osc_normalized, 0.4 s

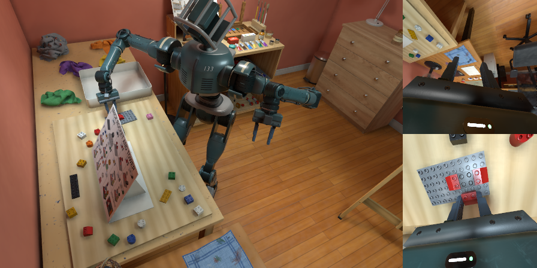R 308 -427 51, 11 20 -97, 87 -50 0, 31. L 305 413 283, 45 11 -88, -25 97 0, 50. Base. Camera 1100 492 1037, -65 -29 -71, -47 88 7

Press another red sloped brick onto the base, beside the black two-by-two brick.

[0.027, 0.045, -0.007, 0.000, 0.000, 0.000, 0.98, 0.000, 0.000, 0.000, 0.000, 0.000, 0.000, 0.09, 0.000, 0.000, 0.000]
